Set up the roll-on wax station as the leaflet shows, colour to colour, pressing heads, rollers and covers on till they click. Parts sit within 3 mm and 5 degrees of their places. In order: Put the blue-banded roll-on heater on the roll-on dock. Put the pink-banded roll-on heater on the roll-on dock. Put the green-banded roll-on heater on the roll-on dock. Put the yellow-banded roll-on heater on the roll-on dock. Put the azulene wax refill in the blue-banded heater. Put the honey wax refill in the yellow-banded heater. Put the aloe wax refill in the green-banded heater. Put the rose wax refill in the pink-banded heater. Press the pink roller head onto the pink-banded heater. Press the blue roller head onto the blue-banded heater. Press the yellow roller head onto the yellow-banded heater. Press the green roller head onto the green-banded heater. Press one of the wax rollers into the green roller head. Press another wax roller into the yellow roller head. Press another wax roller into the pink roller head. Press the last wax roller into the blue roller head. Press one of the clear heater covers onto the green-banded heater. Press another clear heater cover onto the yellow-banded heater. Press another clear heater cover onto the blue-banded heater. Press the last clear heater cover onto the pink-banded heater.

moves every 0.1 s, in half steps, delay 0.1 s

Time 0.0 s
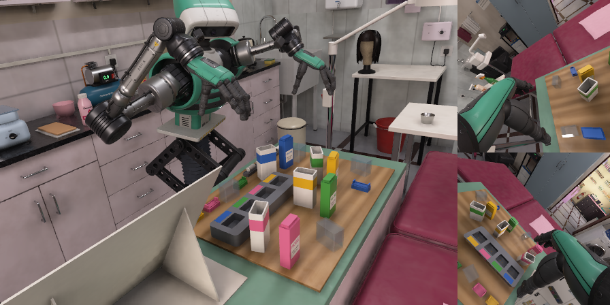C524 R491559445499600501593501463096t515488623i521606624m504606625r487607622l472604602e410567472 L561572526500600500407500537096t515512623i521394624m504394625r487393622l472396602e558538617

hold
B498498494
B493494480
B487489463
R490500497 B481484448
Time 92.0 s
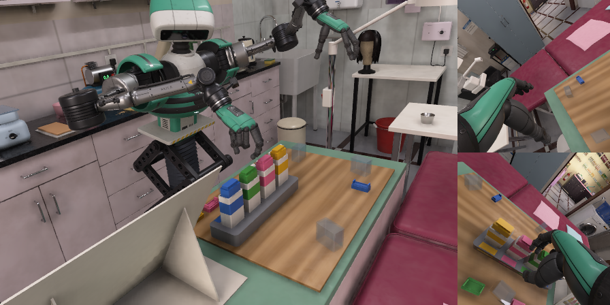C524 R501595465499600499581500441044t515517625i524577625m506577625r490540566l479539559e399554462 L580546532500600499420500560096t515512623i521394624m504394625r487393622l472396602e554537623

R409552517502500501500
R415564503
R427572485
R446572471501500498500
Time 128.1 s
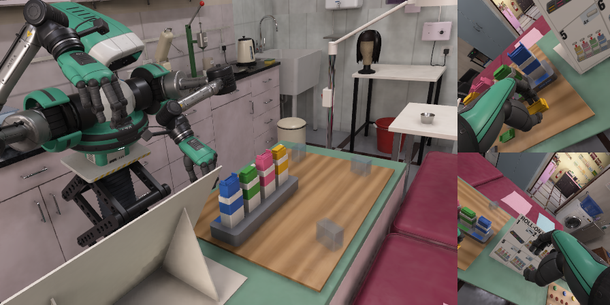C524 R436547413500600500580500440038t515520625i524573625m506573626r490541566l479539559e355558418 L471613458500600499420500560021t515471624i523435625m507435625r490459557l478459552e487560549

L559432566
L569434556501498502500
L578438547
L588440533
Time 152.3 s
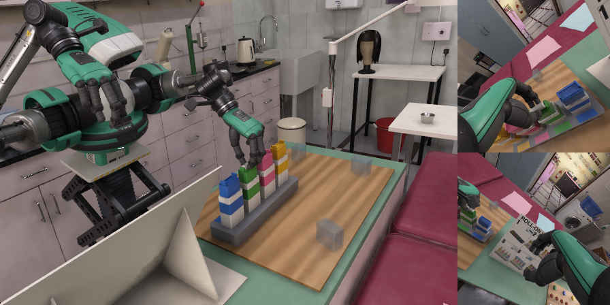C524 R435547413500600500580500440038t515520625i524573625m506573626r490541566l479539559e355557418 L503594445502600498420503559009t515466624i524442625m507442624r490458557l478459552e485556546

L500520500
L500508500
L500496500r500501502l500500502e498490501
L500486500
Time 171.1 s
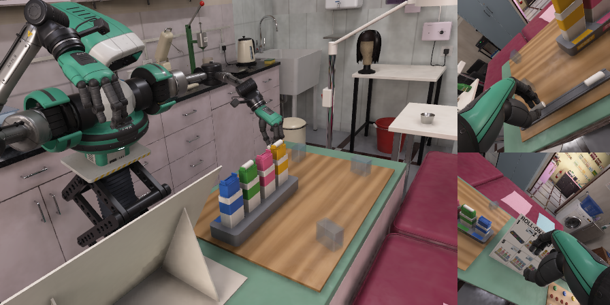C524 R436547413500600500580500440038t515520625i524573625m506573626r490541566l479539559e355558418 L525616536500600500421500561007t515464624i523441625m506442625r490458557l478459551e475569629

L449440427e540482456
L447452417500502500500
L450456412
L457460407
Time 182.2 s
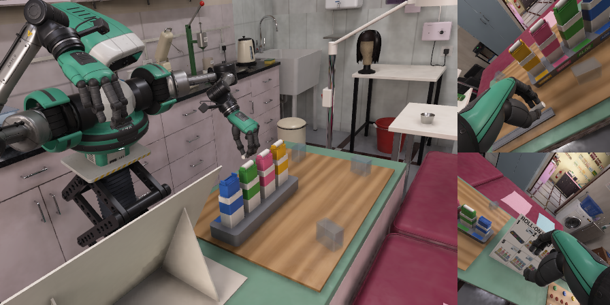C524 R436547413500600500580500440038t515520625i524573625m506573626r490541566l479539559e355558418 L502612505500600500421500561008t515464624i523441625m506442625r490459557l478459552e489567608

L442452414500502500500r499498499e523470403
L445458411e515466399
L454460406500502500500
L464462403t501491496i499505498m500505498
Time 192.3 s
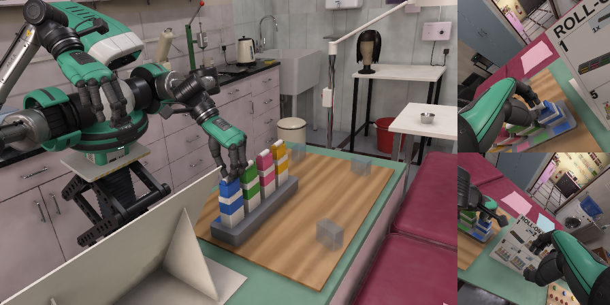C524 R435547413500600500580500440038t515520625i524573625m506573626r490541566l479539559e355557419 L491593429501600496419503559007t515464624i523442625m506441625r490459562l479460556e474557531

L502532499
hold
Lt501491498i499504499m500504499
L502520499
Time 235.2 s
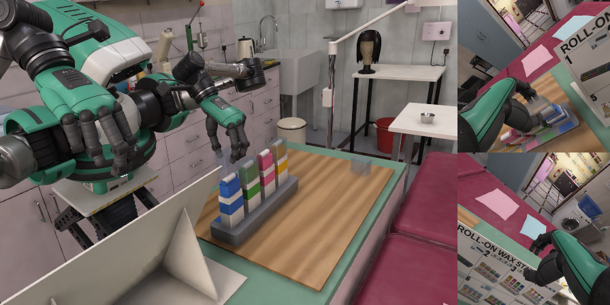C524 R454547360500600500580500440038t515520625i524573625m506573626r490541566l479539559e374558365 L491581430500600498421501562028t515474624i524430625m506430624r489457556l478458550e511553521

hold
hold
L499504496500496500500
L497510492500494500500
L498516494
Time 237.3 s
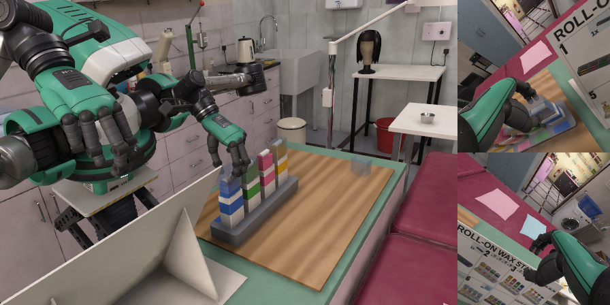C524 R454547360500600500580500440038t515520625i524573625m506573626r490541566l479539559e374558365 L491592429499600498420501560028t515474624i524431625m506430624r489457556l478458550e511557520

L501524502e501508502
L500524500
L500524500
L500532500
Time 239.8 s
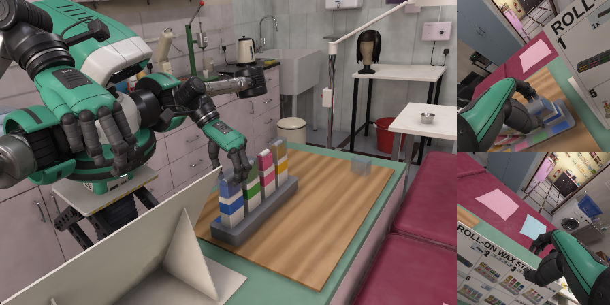C524 R454547360500600500580500440038t515520625i524573625m506573626r490541566l479539559e374558366 L491595429499600498419501559033t514477624i524429625m506428625r489457556l478458550e512558520

Lt500508500i500494500m500493500r501503503l501503503
Lm500496500r500502506l500501504
Lt501503500r500501504l501501506
L498496501r500500503l501501505
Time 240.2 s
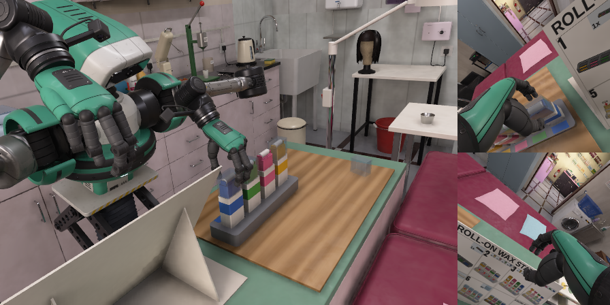C524 R454547360500600500580500440038t515520625i524573625m506573626r490541566l479539559e374558366 L491595429499600498419501559047t514484624i524422625m506422625r490460561l478460555e512559520

L499474503r500500502l500500503
L503446503500498500500t500503500i500497500m500497500r500500502l500500502e495474498
L515426512500492500500r500500502l500500502e493464505
L531422523500486500500r500500502e493464515
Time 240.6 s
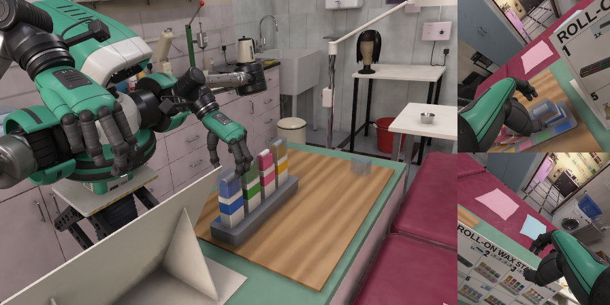C524 R454547360500600500580500440038t515520625i524573625m506573626r490541566l479539559e374558365 L492586430500600498418501557051t515486624i524420625m506420625r490460563l478460558e511554520

L558448539500480500500r500500502
L580484553502474499500r500500502
L591512559503470501500
L591522559501470502500
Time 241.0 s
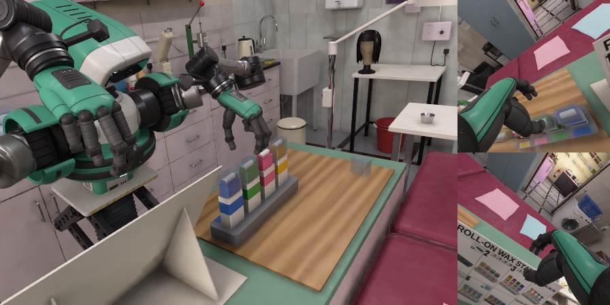C524 R454547360500600500580500440038t515520625i524573625m506573626r490541566l479539559e373557366 L505579438500600498410501544053t515487624i524419625m506419625r490460565l478461559e511553527

L588526558500470500500
L586526559501470497500e496514548
L588526558501470497500e494512549
L588526558500470500500e494516542
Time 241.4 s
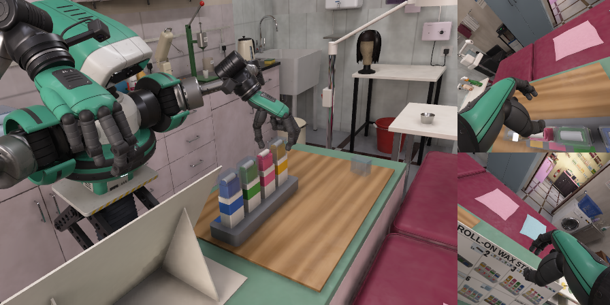C524 R454547360500600500580500440038t515520625i524573625m506573626r490541566l479539559e374558365 L526586452500600499402500521053t515487624i524419625m506419625r490460566l478461559e510558541

L588526558500470500500e494516536
L588528558502470499500e494516532
L588524558502470499500e494512525
L588526558502470499500e495510521
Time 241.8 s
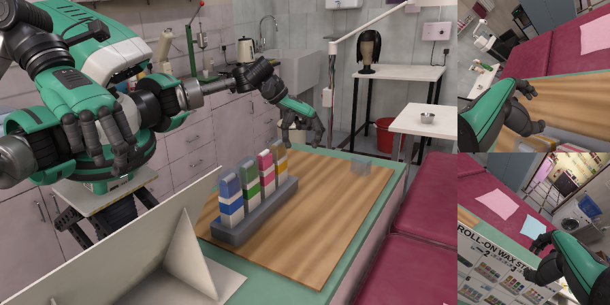C524 R454547360500600500580500440038t515520625i524573625m506573626r490541566l479539559e374558366 L545591463500600499400500499053t515487624i524419625m506419625r490460566l478461559e509561547

L588528558499470498500
L588526558499470498500
L588526558500470500500
L586526557502470499500
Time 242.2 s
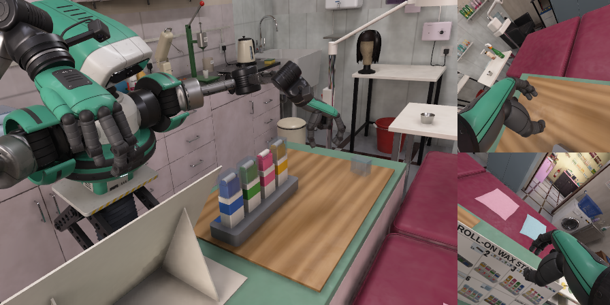C524 R454547360500600500580500440038t515520625i524573625m506573626r490541566l479539559e374558366 L561596474500600499402500480053t515487624i524419625m506419625r490460566l478461559e509563549

L586526557501470497500
L588526556501470497500e507502483
L588526556499470498500e507500478
L585528555499470498500
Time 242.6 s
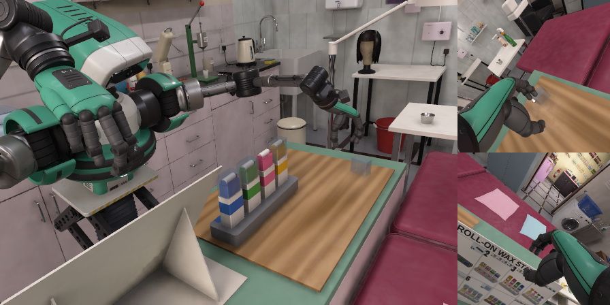C524 R454547360500600500580500440038t515520625i524573625m506573626r490541566l479539559e374558365 L582603487500600500410500457053t515487624i524419625m506419625r490460566l478461559e510564546

L574538548500474500500
L560546538502478499500
L535548522501486497500
L515544505
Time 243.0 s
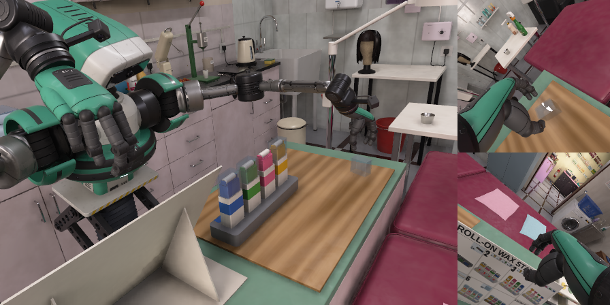C524 R454547360500600500580500440038t515520625i524573625m506573626r490541566l479539559e374558365 L595610495499600500417500444053t515487624i524419625m506419625r490460566l478461559e511566541

L502526499
L499508498
hold
hold
L498508501
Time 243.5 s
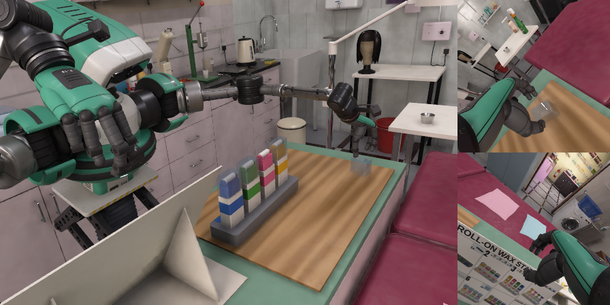C524 R454547360500600500580500440038t515520625i524573625m506573626r490541566l479539559e374558365 L596615495501600500418501443053t515487624i524419625m506419625r490460566l478461559e512569540

L497518503499500503500
L497526503
L499528503500500500500
L500530500
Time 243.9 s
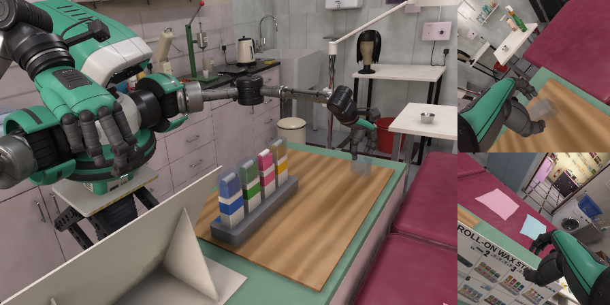C524 R454547360500600500580500440038t515520625i524573625m506573626r490541566l479539559e374558365 L595618496499600500418499443053t515487624i524419625m506419625r490460566l478461559e512570540

L500528500t500497500i500503500m500502500
L500518500t500495500i500505500m500504500
L498508501
Lt500496500i500504500m500504500
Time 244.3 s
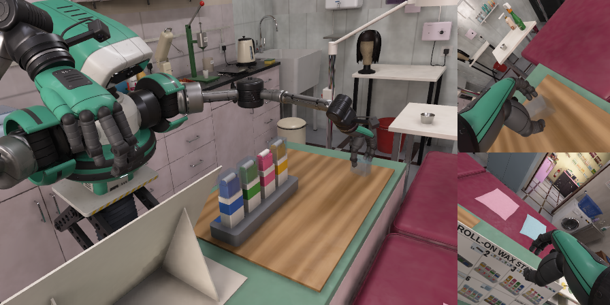C524 R454547360500600500580500440038t515520625i524573625m506573626r490541566l479539559e374558365 L595624496500600500418500443049t515485624i524422625m506421625r490460566l478461559e511572540

L500500500t500494500i499503500
Lt500500501i500501500
Lt500495500i500506500m500506500
Lt500491500i500510500m500511500
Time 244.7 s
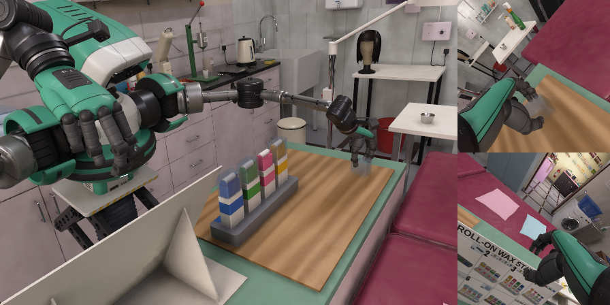C524 R454547360500600500580500440038t515520625i524573625m506573626r490541566l479539559e374558365 L595625496500600500418500443039t515479624i524426625m506425625r490460566l478461559e511572540

Lt501494499i500503500m500502500
Lt501485496i499506498m500504498r500500498l501500498
Lt502475492i498511496m499508496r500500497
Lt503472491i498515496m499513496l501500497
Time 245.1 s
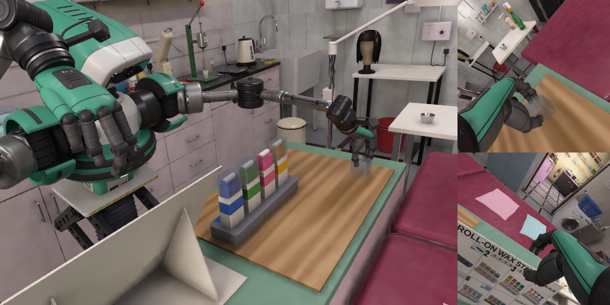C524 R454547360500600500580500440038t515520625i524573625m506573626r490541566l479539559e374558365 L595624496500600500418500443031t515475624i524430625m507429625r490460566l478461559e511572540

Li498516496m499514496r500500497
Lr500500497l501500498
Lt503473491l501500498
Lr500500497l500500498
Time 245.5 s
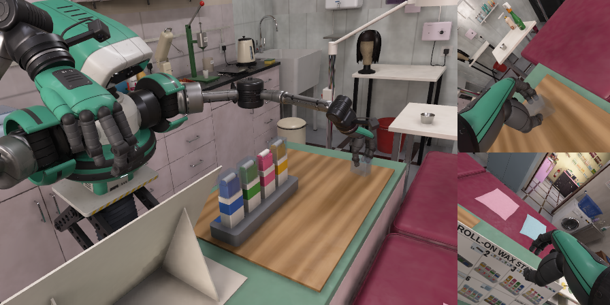C524 R454547360500600500580500440038t515520625i524573625m506573626r490541566l479539559e374558365 L595625496500600500418500443028t515474624i523431625m506431625r490460562l479461556e511572540

hold
L498484501r500499497l500500498
L497456499e499478503
L490428489500508500500
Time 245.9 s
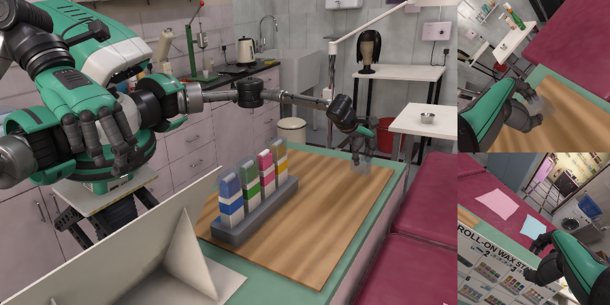C524 R454547360500600500580500440038t515520625i524573625m506573626r490541566l479539559e374558365 L595621496500600500418500443028t515474624i523431625m506431625r490460558l479461553e511570541

L474414473500520500500r500499498l500499498
L457418456500532500500
L445428439500538500500
L438442431500540500500t502472490r499498499l500499499
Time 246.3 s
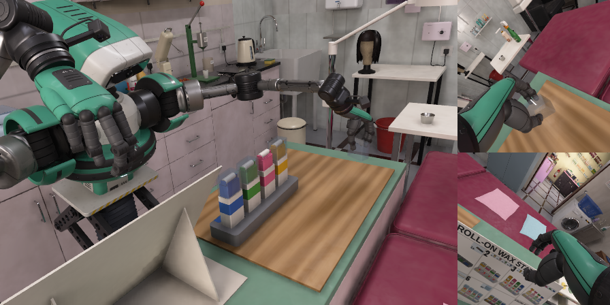C524 R454547360500600500580500440038t515520625i524573625m506573626r490541566l479539559e374558365 L589606489500600500410500457028t515474624i523431625m506431625r490459556l478460551e511566544

L432448428500540500500e495480510
L427452432501540502500
L422450436501540502500
L415456445500540500500
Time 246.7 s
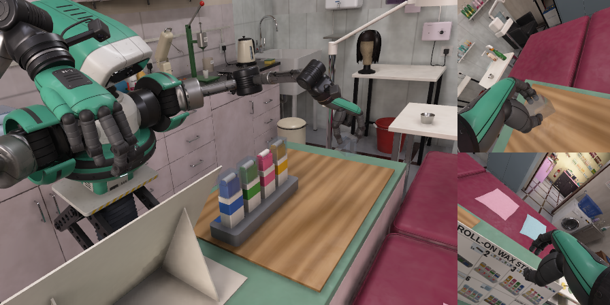C524 R454547360500600500580500440038t515520625i524573625m506573626r490541566l479539559e373557366 L572594473500600501401501489028t514474624i523431625m506431625r490457556l478459551e510562546

L408456456498540501500
L403460466499540503500
L400460476501540502500e490484525
L396462481500540500500
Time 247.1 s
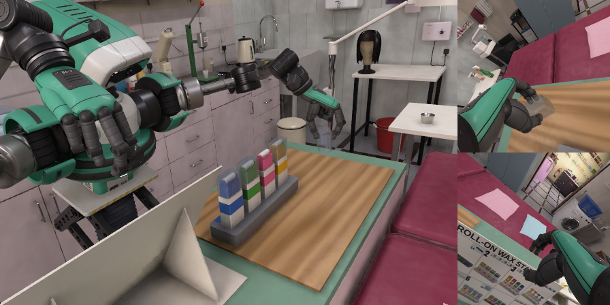C524 R454547360500600500580500440038t515520625i524573625m506573626r490541566l479539559e373557366 L554586466501600500401501514028t514474624i523431625m506431625r490457556l478459551e509561549

L395464484500538500500
L395464484499540503500
L395464486499540503500
L398474487501538502500
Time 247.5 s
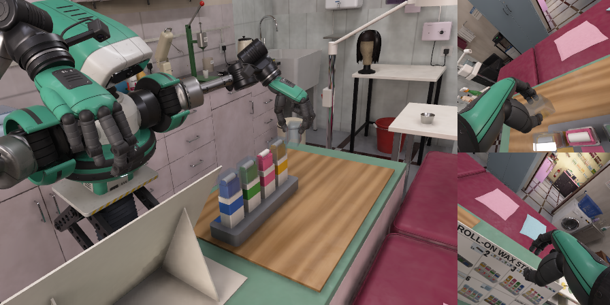C524 R454547360500600500580500440038t515520625i524573625m506573626r490541566l479539559e374558366 L530578463501600500411501545028t514474624i523431625m506431625r490457556l478459551e506558555

L404488487501536502500
L428508487501528502500
L461528492499514503500
L487532498
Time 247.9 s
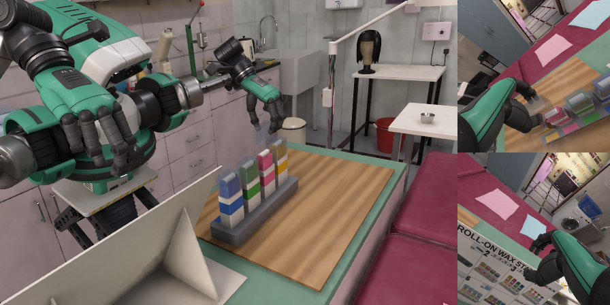C524 R454547360500600500580500440038t515520625i524573625m506573626r490541566l479539559e374558366 L515578461502600500421501561028t514474624i523431625m506431625r490457556l478459551e506558556

L498520501
hold
hold
hold
L500504500
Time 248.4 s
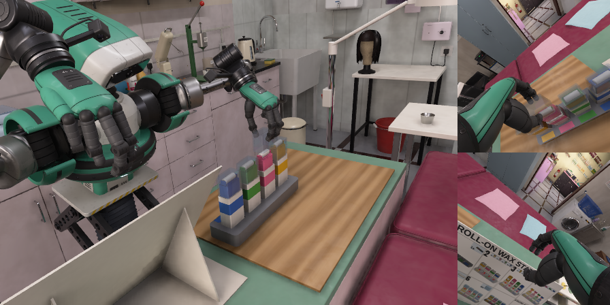C524 R454547360500600500580500440038t515520625i524573625m506573626r490541566l479539559e374558366 L514581461501600499421501561028t514474624i523431625m506431625r490457556l478459551e505560557

L500510500
L500516500
L500516500
L500516500
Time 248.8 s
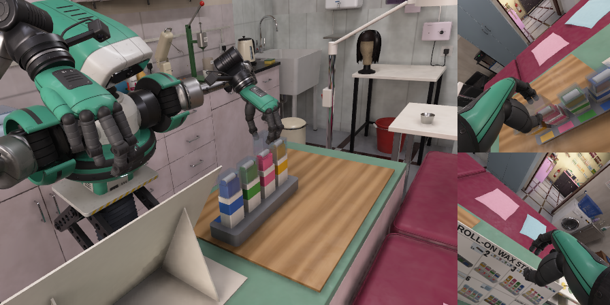C524 R454547360500600500580500440038t515520625i524573625m506573626r490541566l479539559e374558365 L514584461500600499421501561028t514474624i523431625m506431625r490457556l478459551e505560558

L500514500
L500512500
L500512500
L500512500e497494503
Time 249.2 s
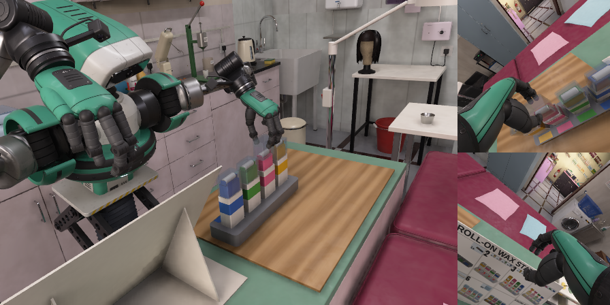C524 R454547360500600500580500440038t515520625i524573625m506573626r490541566l479539559e374558365 L514587461500600499421501561028t514474624i523431625m506431625r490457556l478459551e505562558

L500512500e498498505
hold
hold
hold
